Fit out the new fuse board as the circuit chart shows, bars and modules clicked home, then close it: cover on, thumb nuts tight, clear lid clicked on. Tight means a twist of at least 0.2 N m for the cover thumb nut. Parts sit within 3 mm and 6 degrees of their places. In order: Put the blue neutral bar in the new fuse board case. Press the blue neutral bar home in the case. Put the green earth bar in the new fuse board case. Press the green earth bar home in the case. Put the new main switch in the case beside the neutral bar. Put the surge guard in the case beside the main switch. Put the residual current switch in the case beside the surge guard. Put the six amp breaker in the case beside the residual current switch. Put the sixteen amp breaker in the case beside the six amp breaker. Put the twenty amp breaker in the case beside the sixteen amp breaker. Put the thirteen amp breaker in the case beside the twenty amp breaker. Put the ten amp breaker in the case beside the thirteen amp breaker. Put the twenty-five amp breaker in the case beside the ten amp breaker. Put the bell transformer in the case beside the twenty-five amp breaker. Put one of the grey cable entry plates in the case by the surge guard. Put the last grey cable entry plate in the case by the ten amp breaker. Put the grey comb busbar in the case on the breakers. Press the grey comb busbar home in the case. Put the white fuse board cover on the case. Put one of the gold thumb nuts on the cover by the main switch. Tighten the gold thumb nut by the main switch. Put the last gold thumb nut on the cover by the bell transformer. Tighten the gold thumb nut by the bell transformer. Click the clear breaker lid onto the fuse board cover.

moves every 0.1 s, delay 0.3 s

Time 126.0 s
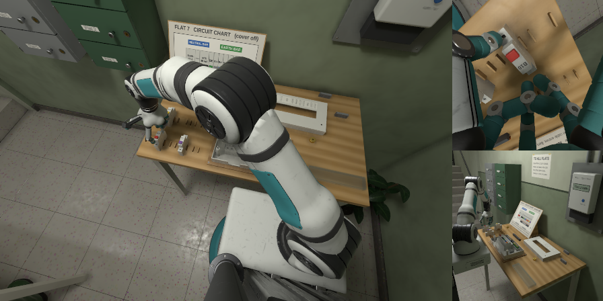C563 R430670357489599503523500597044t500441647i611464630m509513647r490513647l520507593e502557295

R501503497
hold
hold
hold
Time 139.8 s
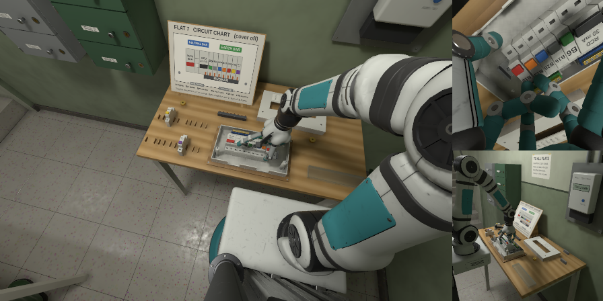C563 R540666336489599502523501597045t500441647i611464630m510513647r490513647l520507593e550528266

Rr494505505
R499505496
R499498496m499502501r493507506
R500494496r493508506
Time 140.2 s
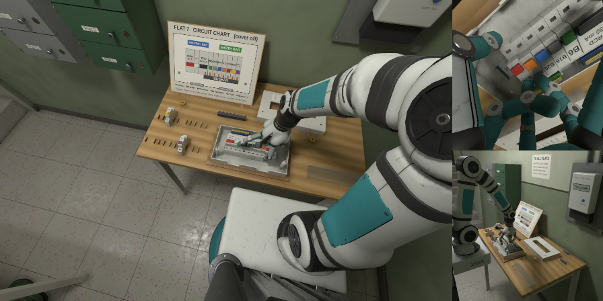C563 R540668337489599503523499597042t500441647i611464630m510512646r493510643l520507593e550528268

R501493498r492509506
R501495499m500499500r494508505
R501497500r501500500
Rr505494496
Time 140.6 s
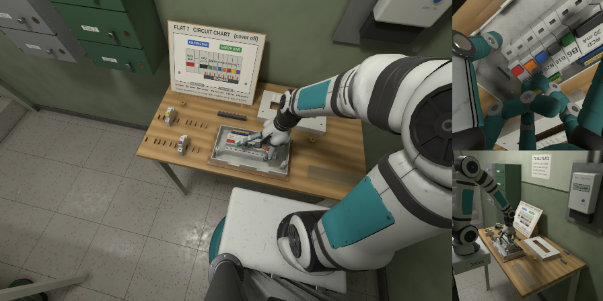C563 R540666336489599502523500597046t500441647i611464630m509514647r490514647l520507593e550528266

Rr507492495
hold
R501499504
R501500513r501499499
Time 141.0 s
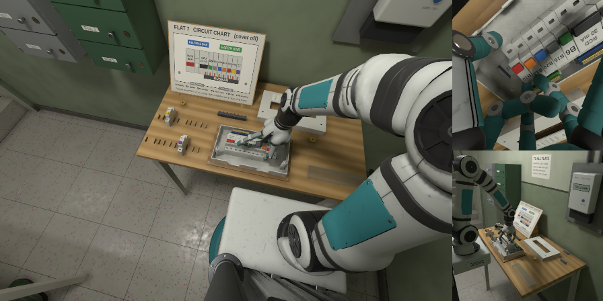C563 R540665336489599502523501597048t500441647i611464630m509513647r487517650l520507593e550528265

R501503516
R501508510
R501512502
R501512498
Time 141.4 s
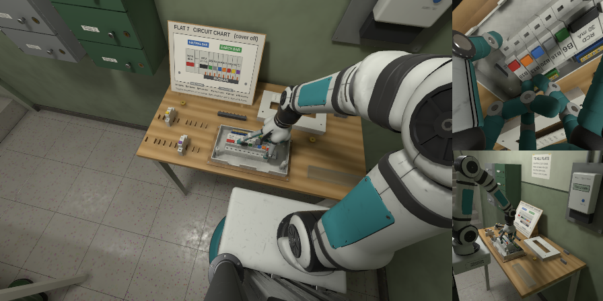C563 R540665339489599502523501597043t500441647i611464630m509513647r492512646l520507593e550528268

R501510498
R500507499
R500505499
R501503499
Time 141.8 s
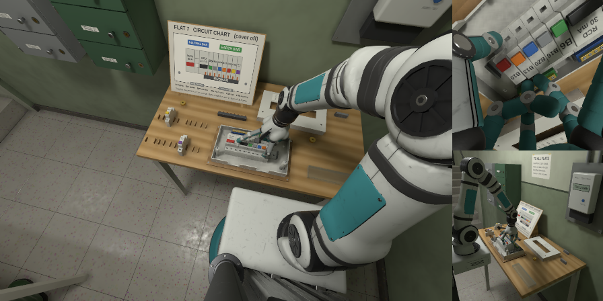C563 R540670341489599502523501597043t500441647i611464630m509513647r492511646l520507593e550530274

R501502499
hold
hold
R500502498
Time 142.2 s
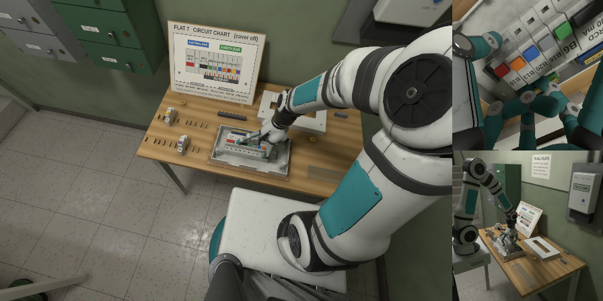C563 R540672341489599502523501597043t500441647i611464630m509513647r493511645l520507593e550530276

R500503498
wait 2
R500504497
R500505497
hold
Rm501500500
hold
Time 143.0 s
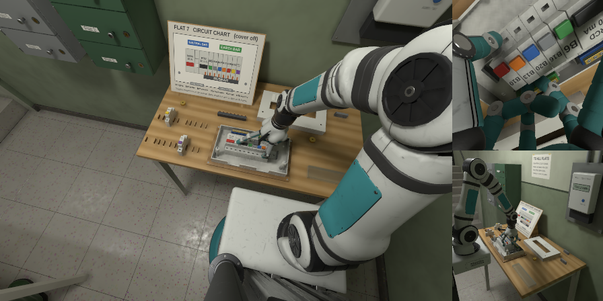C563 R540673341489599503523500597042t500441647i611464630m509513647r493510644l520507593e550531276

Rm502500500
hold
R500504497m502501500
R500505497
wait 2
R499506497t500500499m499502501
Rm498502502
R499506497t500500498m497503502
Rt500500499m497504503
Rt500500501
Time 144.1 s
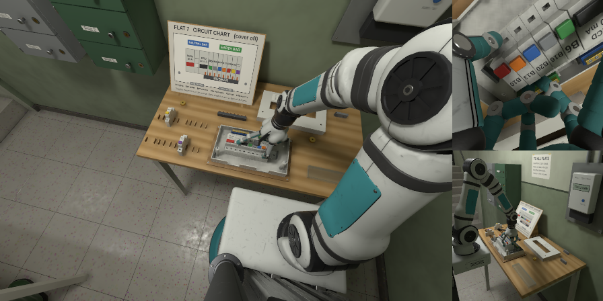C563 R540673342489599503523500597041t500441647i611464630m510513646r494509643l520507593e550531277

Rt500500501m499506503
Rm500507503
Rm501508502
R501500500500500500500m502509502
Rm503510501
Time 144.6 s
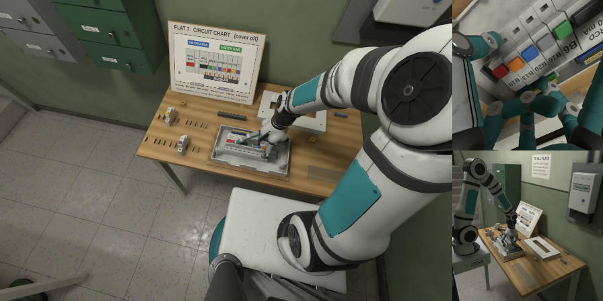C563 R540673342489599503523499597040t500441646i611464630m508512647r493508643l520507593e550531277

Rm504506501
Rm502497499
Rm500493499
R500502498m498493499
R500505496m498496499
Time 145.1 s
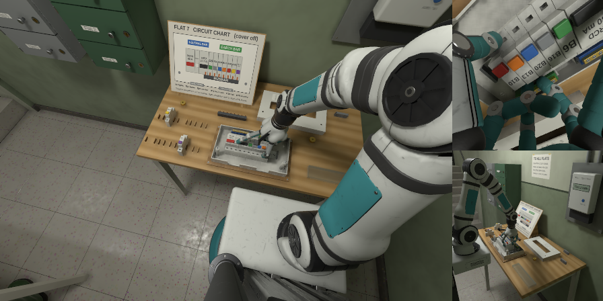C563 R540672342489599504523499597046t500441646i611464630m511521648r493509644l520507593e550531276

R500508494499500501500
R500508494m498498499
R500508494
R500508494498500500500m496496499
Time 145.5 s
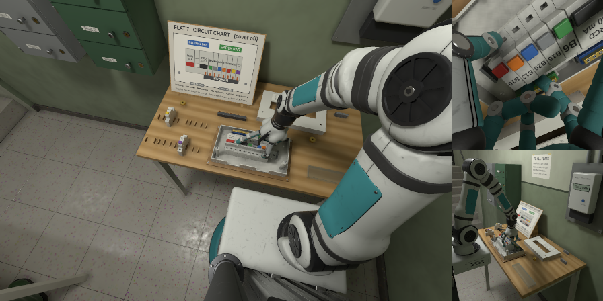C563 R540673342489599504523499597042t500441646i611464630m511514647r494509643l520507593e550531276

Rt500499501m495495499
Rm494494499
R500506494m493494498
R500502494m493493497
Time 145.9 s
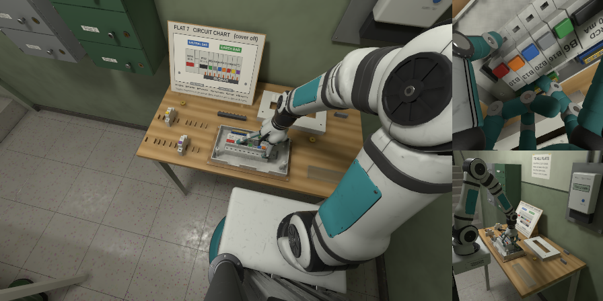C563 R540673342489599504523499597042t500441646i611464630m511514647r494509643l520507593e550531277

R500498494m493493496
R500495496m499498498
R501494497m502500499
Rt500501499m507502499
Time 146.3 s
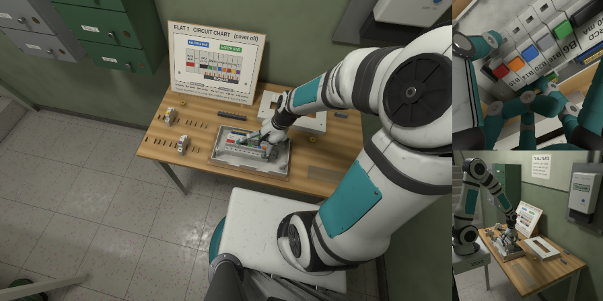C563 R540673341489599503523499597040t500440647i611464630m507511647r494510644l520507593e550530276

Rm510503500
Rm510502499
Rm506500500
Rm498499500
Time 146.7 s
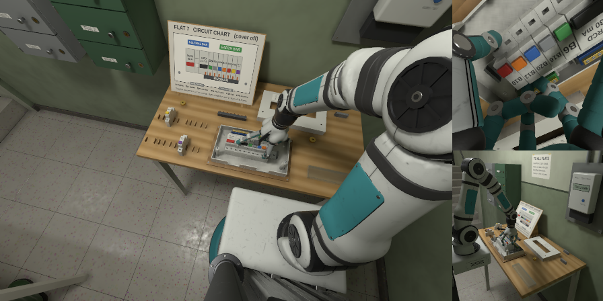C563 R540671340489599502523500597044t500440647i611464630m508514647r492512646l520507593e550530274

R501498500m494498501
Rm493498501
R501499499m495499500
hold
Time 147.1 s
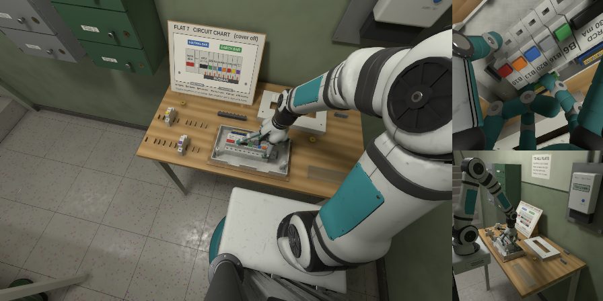C563 R540671340489599502523500597047t500441646i611464630m517515646r492512646l520507593e550530274

Rm499499499
R503500500500500502500
R507500503499500506500
R509502504499501508500
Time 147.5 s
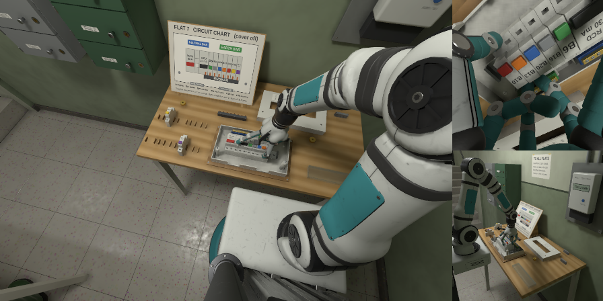C563 R540671341489599502523500597044t500441646i611464630m510514647r492512646l520507593e550530274

R505505502
R501507499
R500507498
R500507497
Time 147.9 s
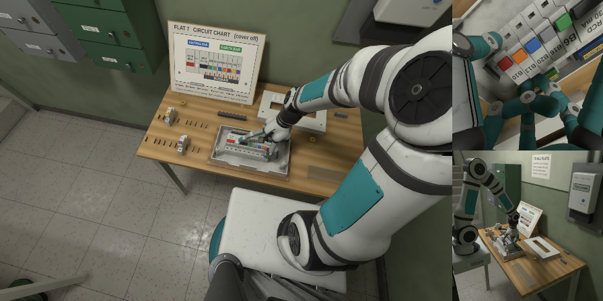C563 R542671342482598501524503597044t500441646i611464630m510513647r492512646l520507593e552531276

R499506497
R499505497
Rm500501501
hold
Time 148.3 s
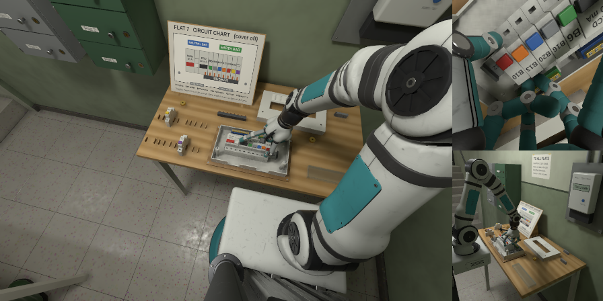C563 R543673343481598502524502597040t500441646i611464630m510513646r495508642l520507593e552531279

R499503496m500502502
R499499496
R500496497
R500493498
R500492499m500499499
R501495499
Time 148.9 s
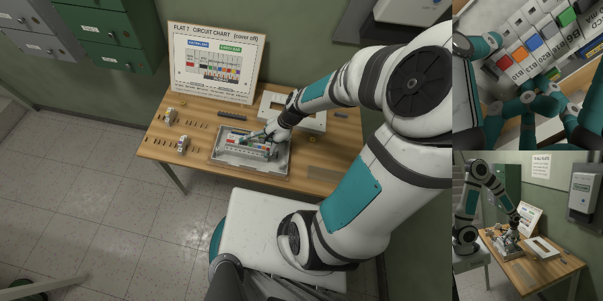C563 R542673342481598502524503597042t500441646i611464630m509514647r494509643l520507593e552531278

hold
hold
hold
Rm506507500r494508500
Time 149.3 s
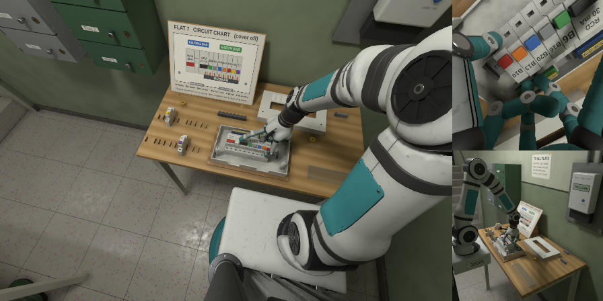C563 R542670342481598502524503597043t500441646i611464630m509514647r492511645l520507593e552530276

hold
Rm506508500r494508500
Rm506508499r493509501
Rm506509500r492510501
Rm507510500r492510501
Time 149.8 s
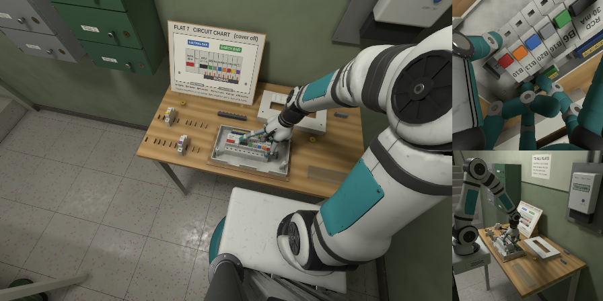C563 R542670342481598501524503597051t500441646i611464630m513518647r489516645l520507593e552530276

Rm508511501r492511501
Rm508512500r491512500
Rm508511500r491512500
hold
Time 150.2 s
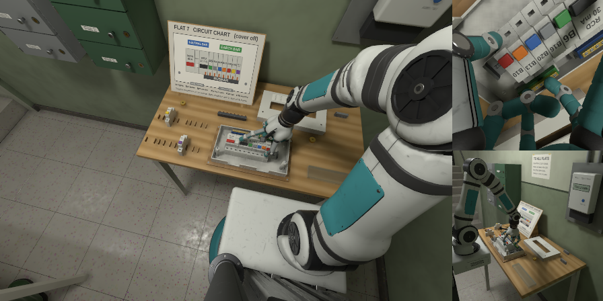C563 R542670342481598501524503597067t500441646i611464630m520527646r481526646l520507593e552530276

hold
Rr499502500
hold
R503500495500500499500
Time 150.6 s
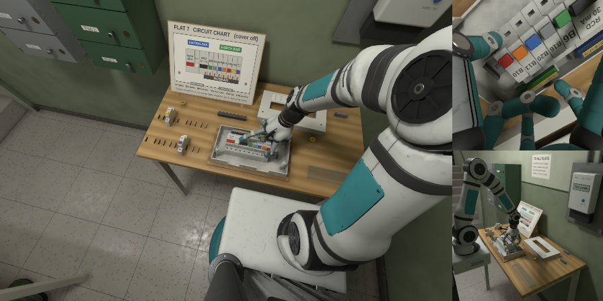C563 R542670342481598501524503597088t500441646i611464630m528540647r471539647l520507593e552530276

R506500491500499497500
R510500488500499495500
R511500486500500493500
R510501486500500493500
R509500488500500495500
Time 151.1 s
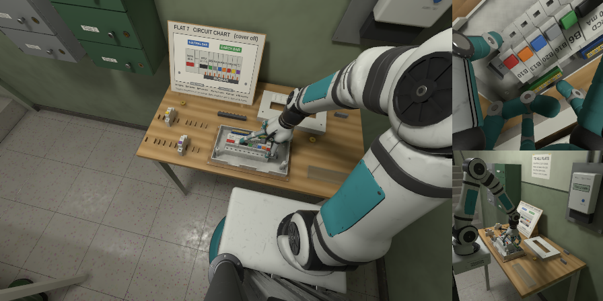C563 R543671340483599501523503597091t500441646i611464630m530541647r470541647l520507593e552530274

R507500491500500497500
R505500494500500497500
R503500496
hold
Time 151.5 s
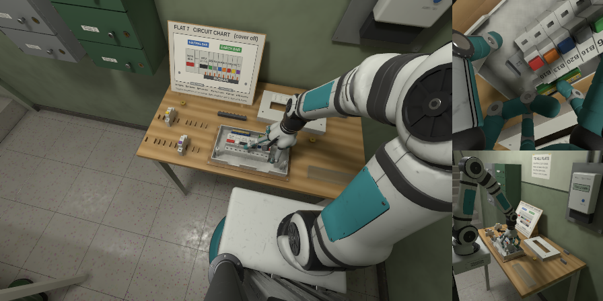C563 R548671335492600501523501597091t500441646i611464630m530541647r470541647l520507593e551529270

hold
R500503499
R500505499
R501505499
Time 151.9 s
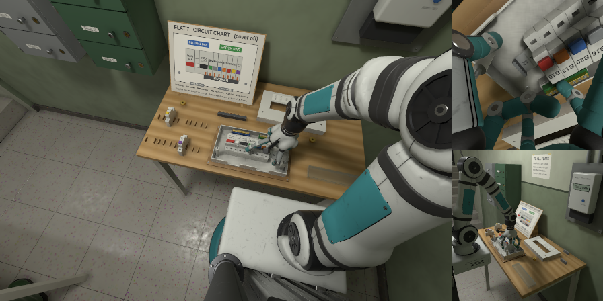C563 R549671333495600501523500597091t500441646i611464630m530541647r470541647l520507593e551529269

R501505499
Rm501502501
Rm502501501
Rm502500502
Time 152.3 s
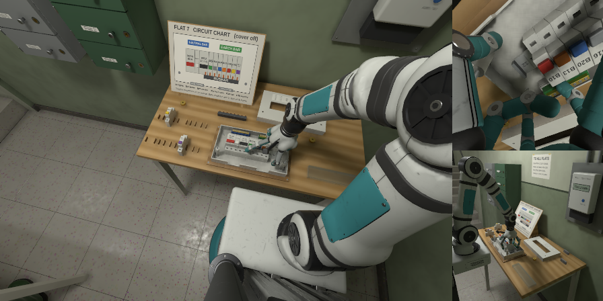C563 R549673333495600501523500597090t500441646i611464630m529541646r470541647l520507593e551529271

Rm503500502
Rm503499502
R501499499m504499502
R501497498
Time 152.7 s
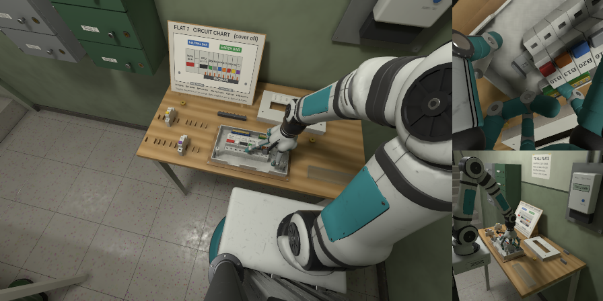C563 R549673333495600502523499597091t500441646i611464630m530542646r470541647l520507593e551529271

R500495499m504499500
R500494500m500499498
R501495499m497500498
Rm497501499
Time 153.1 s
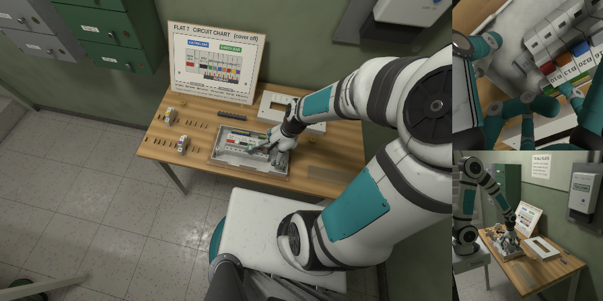C563 R549673333495600502523500597092t500441646i611464630m532541648r470541647l520507593e551529270

hold
hold
R499488501
R494478503
